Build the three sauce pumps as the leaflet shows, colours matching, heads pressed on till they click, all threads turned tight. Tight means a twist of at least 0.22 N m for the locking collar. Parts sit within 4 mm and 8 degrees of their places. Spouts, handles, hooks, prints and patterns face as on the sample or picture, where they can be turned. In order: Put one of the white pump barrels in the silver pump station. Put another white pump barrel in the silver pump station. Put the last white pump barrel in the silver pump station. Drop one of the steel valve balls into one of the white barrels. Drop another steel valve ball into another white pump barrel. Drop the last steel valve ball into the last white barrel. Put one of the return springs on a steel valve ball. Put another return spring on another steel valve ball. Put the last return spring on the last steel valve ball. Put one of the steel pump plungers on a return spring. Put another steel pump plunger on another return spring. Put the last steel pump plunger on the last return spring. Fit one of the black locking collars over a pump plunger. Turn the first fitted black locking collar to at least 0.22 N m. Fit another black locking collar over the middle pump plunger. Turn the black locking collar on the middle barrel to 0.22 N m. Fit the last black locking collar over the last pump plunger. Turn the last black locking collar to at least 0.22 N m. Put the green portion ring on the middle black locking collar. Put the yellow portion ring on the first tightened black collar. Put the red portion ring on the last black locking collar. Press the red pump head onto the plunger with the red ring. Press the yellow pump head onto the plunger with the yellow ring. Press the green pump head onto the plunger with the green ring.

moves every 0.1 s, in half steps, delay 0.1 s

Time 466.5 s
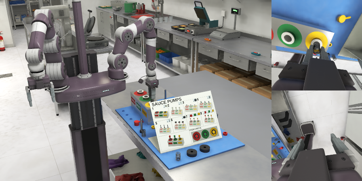C522 R385650586500600501408501462094e384557646 L524711732501600499538499407026e517585729

L498510500
L498498500
L500498500
hold
hold
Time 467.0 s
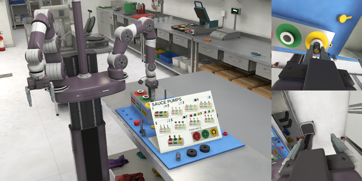C522 R385650586500600501408501462094e384557646 L524713731501600499538499408026e517586729

hold
hold
hold
L498502500
L498506500
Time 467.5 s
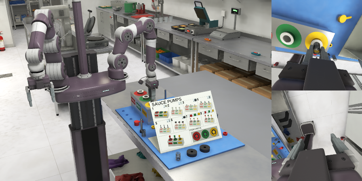C522 R385650586500600501408501462094e384557646 L524713732501600499538499408026e517586729

L500508500
L498510500
L498510500
L498510498
L500510500
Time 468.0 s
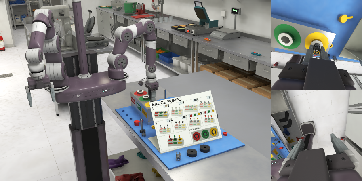C522 R385650586500600501408501462094e384557646 L524715732501600499538499408026e517589729

L500510500
L498510500
L498510500
L498508500
hold
